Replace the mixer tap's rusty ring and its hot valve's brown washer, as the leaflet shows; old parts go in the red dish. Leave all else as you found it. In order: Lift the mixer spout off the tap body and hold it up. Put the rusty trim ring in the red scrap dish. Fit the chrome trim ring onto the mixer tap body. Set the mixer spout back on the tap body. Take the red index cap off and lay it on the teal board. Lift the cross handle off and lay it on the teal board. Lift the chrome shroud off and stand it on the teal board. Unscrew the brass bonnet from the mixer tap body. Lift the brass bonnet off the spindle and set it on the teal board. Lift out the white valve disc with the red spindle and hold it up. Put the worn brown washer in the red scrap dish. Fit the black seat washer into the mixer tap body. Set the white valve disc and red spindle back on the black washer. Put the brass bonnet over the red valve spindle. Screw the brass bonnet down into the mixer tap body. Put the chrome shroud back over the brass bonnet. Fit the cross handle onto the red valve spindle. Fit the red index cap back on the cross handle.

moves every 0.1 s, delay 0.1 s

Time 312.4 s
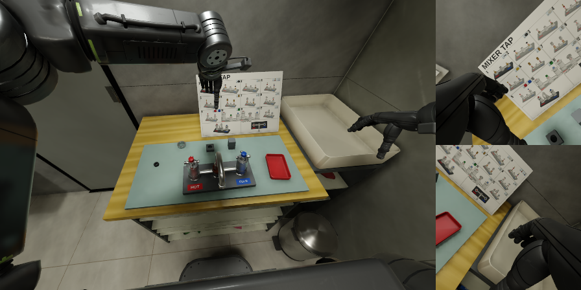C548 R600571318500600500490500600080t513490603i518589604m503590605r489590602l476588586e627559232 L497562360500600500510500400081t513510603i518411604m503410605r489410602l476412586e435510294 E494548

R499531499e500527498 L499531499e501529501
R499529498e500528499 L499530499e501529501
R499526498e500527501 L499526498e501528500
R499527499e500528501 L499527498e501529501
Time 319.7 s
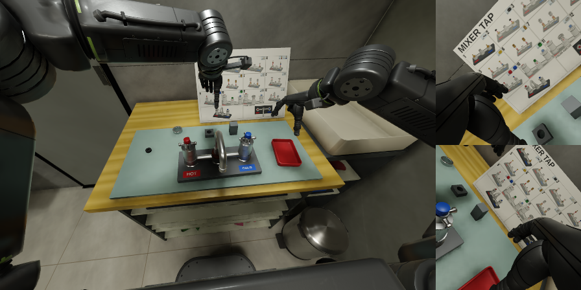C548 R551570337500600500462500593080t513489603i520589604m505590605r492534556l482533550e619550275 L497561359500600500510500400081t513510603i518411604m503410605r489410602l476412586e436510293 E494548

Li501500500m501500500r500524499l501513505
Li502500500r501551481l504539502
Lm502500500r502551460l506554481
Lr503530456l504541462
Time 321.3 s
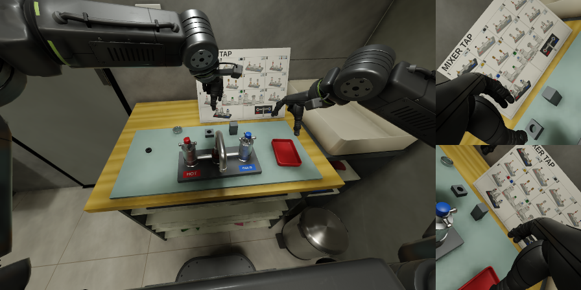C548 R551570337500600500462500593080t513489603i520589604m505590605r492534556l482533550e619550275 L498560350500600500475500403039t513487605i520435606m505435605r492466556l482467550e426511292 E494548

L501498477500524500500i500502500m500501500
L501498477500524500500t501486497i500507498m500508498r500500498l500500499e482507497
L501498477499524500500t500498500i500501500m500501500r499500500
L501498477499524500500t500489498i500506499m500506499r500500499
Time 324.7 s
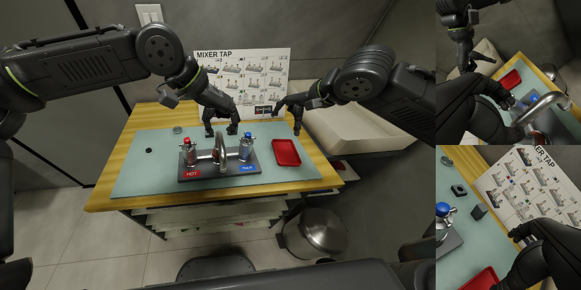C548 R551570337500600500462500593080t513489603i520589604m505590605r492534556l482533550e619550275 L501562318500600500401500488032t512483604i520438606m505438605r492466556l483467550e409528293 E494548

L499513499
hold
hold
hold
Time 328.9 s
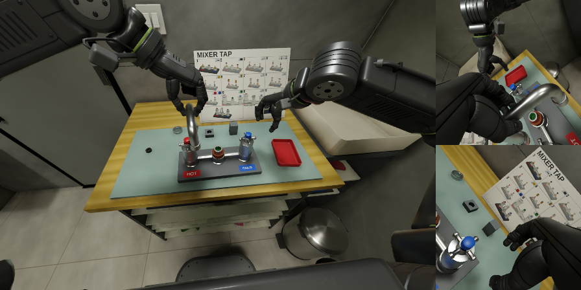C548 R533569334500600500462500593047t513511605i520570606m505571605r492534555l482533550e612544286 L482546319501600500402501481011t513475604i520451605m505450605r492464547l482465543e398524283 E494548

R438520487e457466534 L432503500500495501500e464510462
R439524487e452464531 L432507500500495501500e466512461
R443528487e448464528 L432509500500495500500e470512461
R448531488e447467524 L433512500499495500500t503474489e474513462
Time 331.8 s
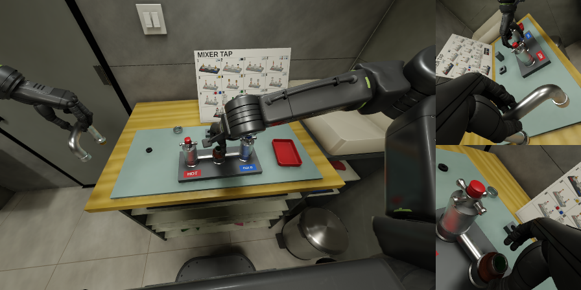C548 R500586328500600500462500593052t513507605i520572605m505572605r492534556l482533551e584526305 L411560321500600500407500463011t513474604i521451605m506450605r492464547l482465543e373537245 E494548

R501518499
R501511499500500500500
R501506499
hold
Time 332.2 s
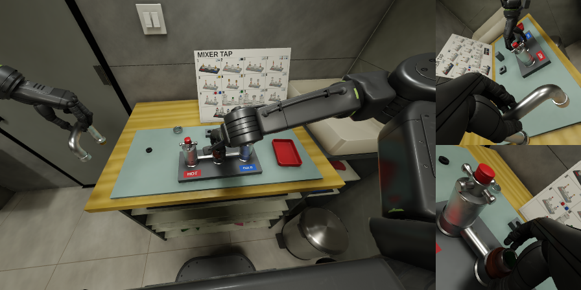C548 R500592328500600500463500593052t513507605i520572605m505572605r492534556l482533551e584530306 L411560321500600500407500463011t513474604i521451605m506450605r492464547l482465543e373537245 E494548

Rt500503500i500498500m500497500
Rt500505500i500496500m500495500
Rt500505500i500496500m500495500
Rt500505500i500495500m500495500
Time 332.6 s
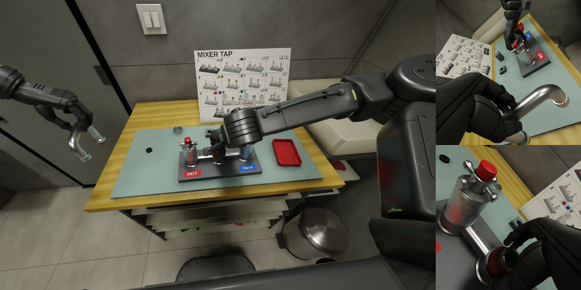C548 R500593328500600500463500593048t513509605i520570605m505569605r492534556l482533551e583530307 L411560321500600500407500463011t513474604i521451605m506450605r492464547l482465543e373537245 E494548

Rt500504500i500495500m500495500
Rt500504500i500495500m500495500
Rt500499500i500495500m500495500
Ri500495500m500495500
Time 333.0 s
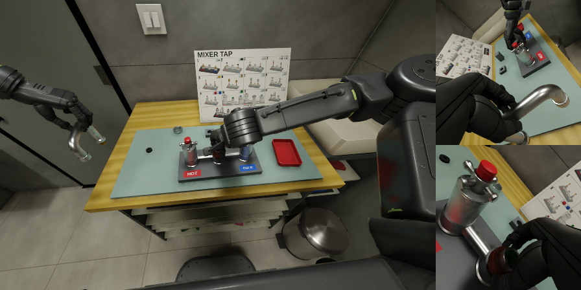C548 R500593328500600500463500593038t513513605i520564606m505563605r492534556l482533551e583530307 L411560321500600500407500463011t513474604i521451605m506450605r492464547l482465543e373537245 E494548

Ri500494500m500499500
Rt500511499i500495499m500496499r500500499l500500499
Rt501522496i499491498m500491497r500500497l501500498 L502498498
Rt502526494i499489497m500489496 Lt504473489i496515494m499510496
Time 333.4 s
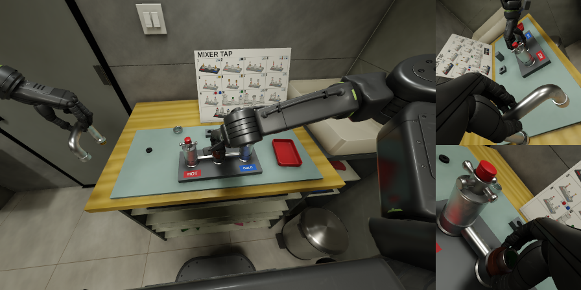C548 R500593328500600500463500593035t513513605i520561606m505561606r492534555l482533550e583530307 L411560321500600500407500463011t513474604i521451605m506450605r492464547l482465543e373537245 E494548

Rt501520496i499491498m500490497l501500498
Rt502520495i499489497m500487496r500500498l501500498
R501499499r500500498
Rr500500498l500500498
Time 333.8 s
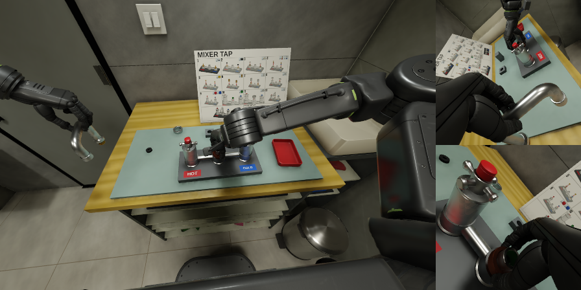C548 R500593328500600500463500593034t513514604i520560605m505562606r492533552l483533547e583530307 L412560320500600500407500463012t513474604i519450606m505450605r492464547l482465543e373537245 E494548

R501498499
R501495498r500500498l500500498
R501491498
R501487498t502524494i498488497m499486495r500500498l500501498
R501484498t502526493i498486496m499485494r500501498
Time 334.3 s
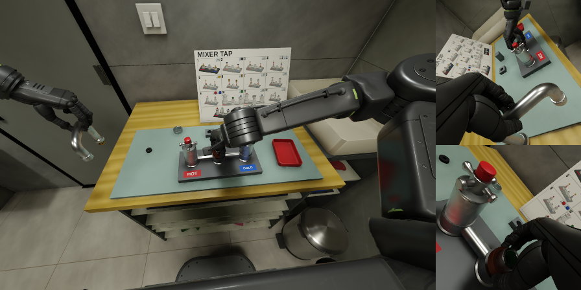C548 R500592327500600500463500593033t513514604i521560605m505560606r492533550l482533545e583530306 L412560320500600500407500463012t513474604i519450606m505450605r492464547l482465543e373537245 E494548

R501484499t502529492i498485496m500485494 Lt502474489
R501484499l500501499
R501482499r499501499e501490496
R501482499e501490496
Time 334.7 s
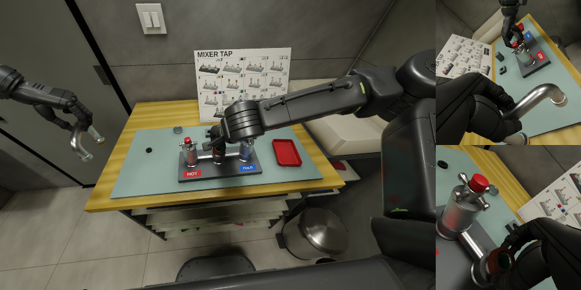C548 R500588327500600500463500593033t513515605i521560605m506560605r492534548l482534544e584528305 L412560320500600500407500463012t512474604i519450606m505449605r492464547l482465543e373537245 E494548

R501486498e500492497
Re500496498
hold
Rt504529491r500501499l500501499
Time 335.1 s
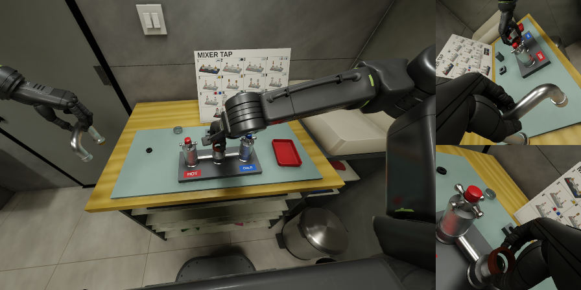C548 R500584327500600500463499593033t512514605i521560605m506560605r491535547l482535543e584525305 L412560320500600500407500463012t512474604i519450606m505449605r492464547l482465543e373537245 E494548

hold
hold
R501492499t502526493i497487496m499488495r500501500
R502483499t502523494i498489497m499489496
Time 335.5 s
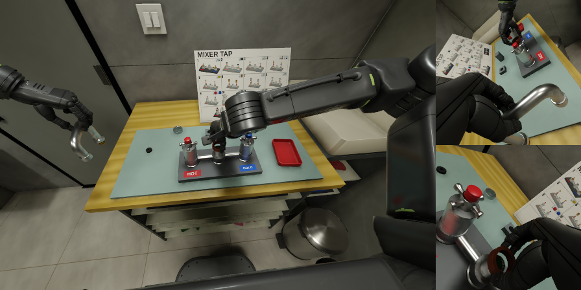C548 R500584327500600500463500593032t514515605i521560605m506560605r491536547l481535542e584525304 L412560320500600500407500463012t512474604i519450606m505449605r492464547l482465543e373537245 E494548

R506468500t501521495m499490496e507483489 L501499499
R512456500t501520496i498490498m500491497e511472480
R523451501t501519496i498490498e521473473
R534454502t501518496m500492497e531483470
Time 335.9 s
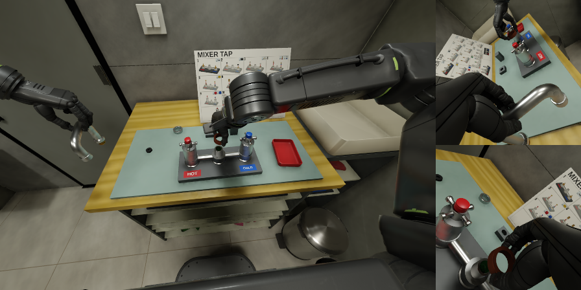C548 R502574328500600500463500593033t514514605i520560605m505559605r491536547l481535542e586521301 L411560320500600500407500463012t512474604i519450606m505449605r492464547l482465543e373537245 E494548

R547466503t500518496i499491498e542501469
R557480504e548513467
R563496505500501500500t500517497m501492498e551524465
R565508505e549531464
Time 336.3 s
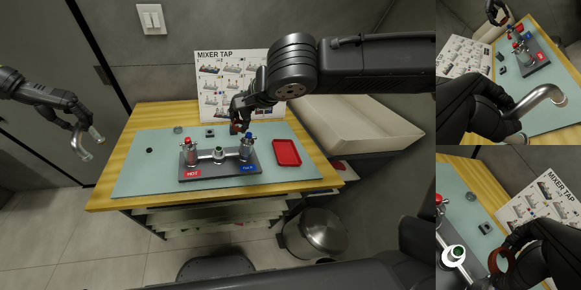C548 R517564329499600500463499593033t513514604i520561605m504560605r491536547l481535542e598518291 L411560321500600500407500463012t512474604i519450606m505449605r492464547l482465543e373537245 E494548

R564518505e546536463
R563524505e541539462
R560530505e536540462
R558534504
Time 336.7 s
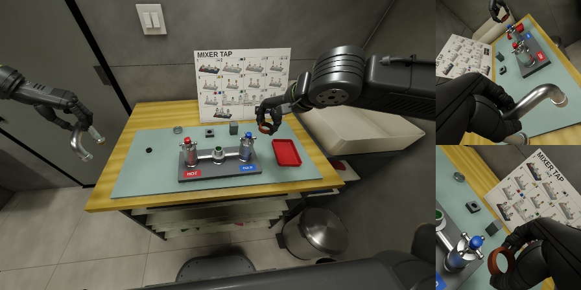C548 R537569331499600500464499593034t513514605i520560605m506560605r491536547l481535542e614529279 L411560321500600500407500463012t512474604i519450606m505449605r492464547l482465543e373537245 E494548

R555537504
R553541504500501499500
R548544503 Lt502475489i499515494m499511495
R542546503
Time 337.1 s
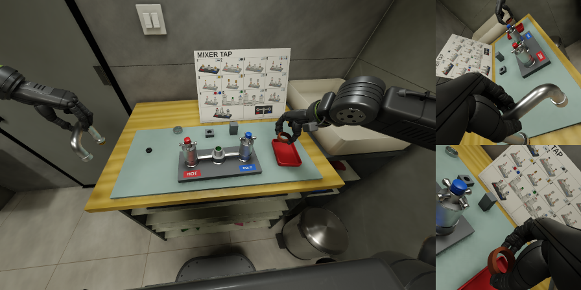C548 R555582333499600500464499593034t513514605i520560605m506560605r491536547l481535542e623542267 L411560321500600500407500463012t512474604i519450606m505449605r492464547l482465543e373537245 E494548

R530540502
R519531500
R509519500
R504509499
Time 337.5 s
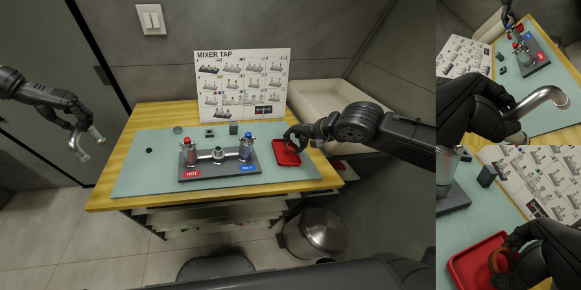C548 R564594334500600500464500593034t513514605i520560605m506560605r491536547l481535542e626549259 L411560321500600500407500463011t511474604i520450606m505449605r492464547l482465543e373537246 E494548

hold
hold
hold
R499505498500501500500
R498512498
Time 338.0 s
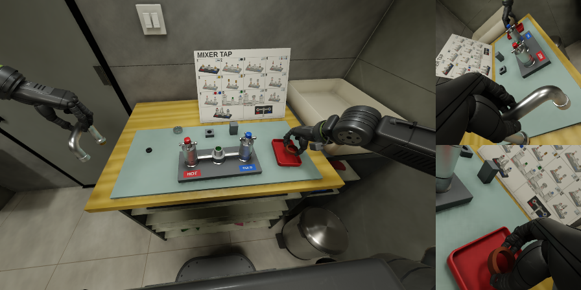C548 R565596334500600500464500593034t513514605i520560605m506560605r491536547l481535542e626550258 L411560321500600500407500463011t511474604i520450606m505449605r492464547l482465543e373537246 E494548

R498517498500501500500
R499517498
R500513498
R500512499t501513498i499494499m500494498
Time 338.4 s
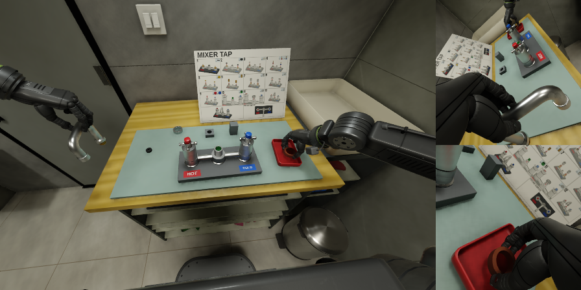C548 R564601334500600500465500594034t513514605i520560605m506560605r491536547l481535542e626550258 L411560321500600500407500463011t511474604i520450606m505449605r492464547l482465543e373537246 E494548

R500508499t500504500i500498500m500498500
Rt500499500i500501500m500501500
Rt500499500i500501500
R501500499500499500500t500498500i500502500m500502500
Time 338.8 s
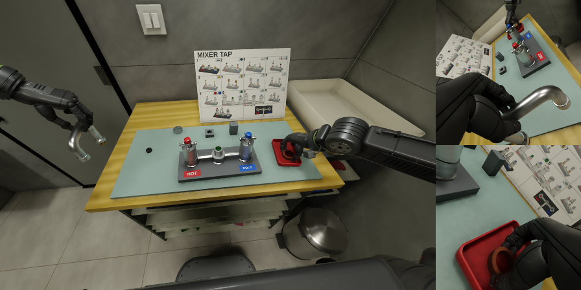C548 R564603334500600500465500594035t513512605i520561605m505560605r491536547l481535542e626551259 L411560321500600500407500463011t511474604i520450606m505449605r492464547l482465543e373537246 E494548

R501494499t500498500i500503500m500503500 Lt504475489i497515494m500512494
R501484499t500495500i500507500m500508500r500499501l500499501
R499468499500498500500i500507500m500508500l501498502
R496454500500497500500t500500499i500503500m500504500r500498505l500499503
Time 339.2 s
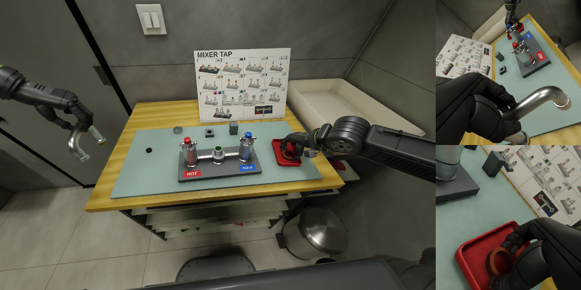C548 R564602334500600500465500594042t513510605i520565605m505564605r491536547l481535543e626551258 L411560321500600500407500463011t511474604i521451606m505449605r492464547l482465543e373537246 E494548

R489444502500495500500t500498500i500505500m500505500r500499504l501499505
R481440505500494500500t500499500r500498504
R469444509500493500500r500500504l500500503e488472531 Lt505474489
R458452512500493500500r500500504e481465540
